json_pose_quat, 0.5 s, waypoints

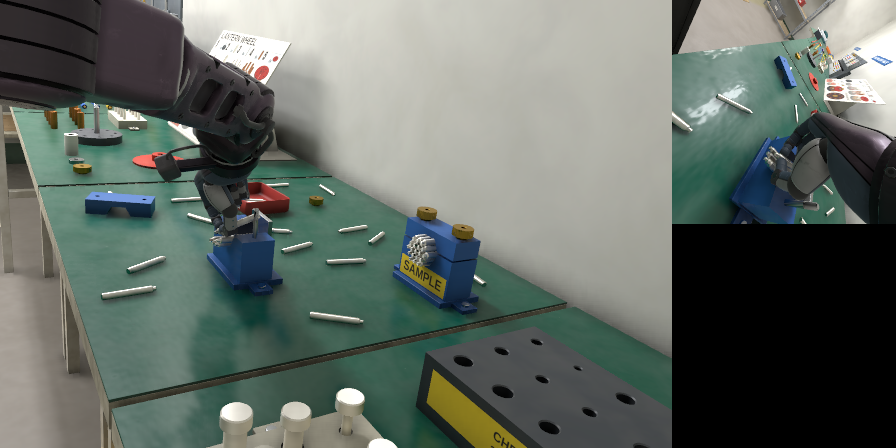R 437 15 55, 24 11 -97, -41 91 0, 0, tips 15 30 90, 16 45 91, 6 38 52, -8 36 47, -19 35 43. Base. Camera 482 -668 312, 13 94 -32, 99 -9 11
{"arm": {"position": [0.437, 0.015, 0.055], "rotation": [0.129, -0.208, 0.969, 0.028], "gripper": 0.000, "thumb": [0.015, 0.030, 0.090], "index": [0.016, 0.045, 0.091], "middle": [0.006, 0.038, 0.052], "ring": [-0.008, 0.036, 0.047], "little": [-0.019, 0.035, 0.043]}, "base": [0.000, 0.000, 0.000]}

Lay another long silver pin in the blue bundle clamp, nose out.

{"arm": {"position": [0.438, 0.015, 0.054], "rotation": [0.130, -0.208, 0.969, 0.028], "thumb": [0.015, 0.030, 0.091], "index": [0.016, 0.044, 0.090], "middle": [0.005, 0.037, 0.058], "ring": [-0.008, 0.035, 0.051], "little": [-0.018, 0.034, 0.046]}}
